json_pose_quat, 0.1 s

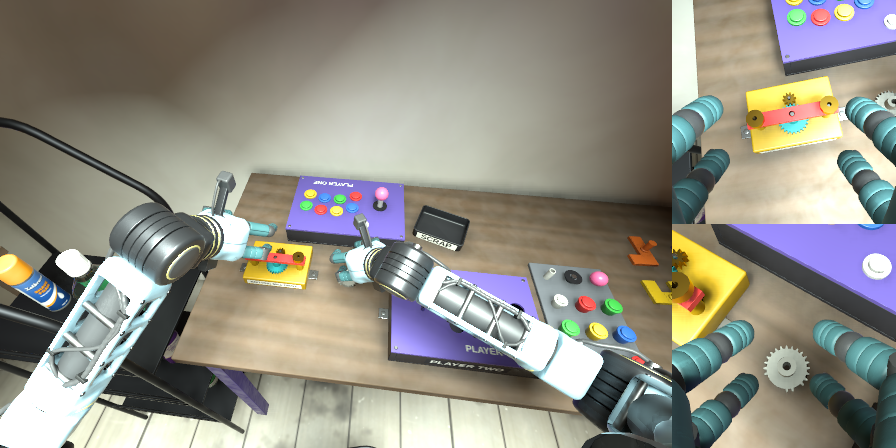R 498 -87 116, 64 22 -74, 33 -94 0, 33, tips 19 -25 131, 19 24 131, -19 24 131, -19 -24 131. L 489 106 245, 64 -21 -74, -40 -91 -9, 69, tips 18 43 131, 19 -43 131, -19 -43 131, -19 43 131. Base. Head -7 50. Camera 129 -9 681, 63 -8 -77, -12 -99 0
{"right": {"position": [0.498, -0.087, 0.116], "rotation": [0.062, -0.919, -0.155, -0.357], "gripper": 0.033, "thumb": [0.019, -0.025, 0.131], "index": [0.019, 0.024, 0.131], "middle": [-0.019, 0.024, 0.131], "ring": [-0.019, -0.024, 0.131]}, "left": {"position": [0.489, 0.106, 0.245], "rotation": [0.034, 0.909, -0.209, 0.359], "gripper": 0.069, "thumb": [0.018, 0.043, 0.131], "index": [0.019, -0.043, 0.131], "middle": [-0.019, -0.043, 0.131], "ring": [-0.019, 0.043, 0.131]}, "base": [0.000, 0.000, 0.000], "head": [-0.120, 0.879]}

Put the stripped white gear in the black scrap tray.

{"right": {"middle": [-0.019, 0.024, 0.132]}, "left": {"position": [0.486, 0.108, 0.249], "rotation": [0.057, 0.918, -0.144, 0.365], "middle": [-0.019, -0.042, 0.131], "ring": [-0.019, 0.042, 0.131]}}
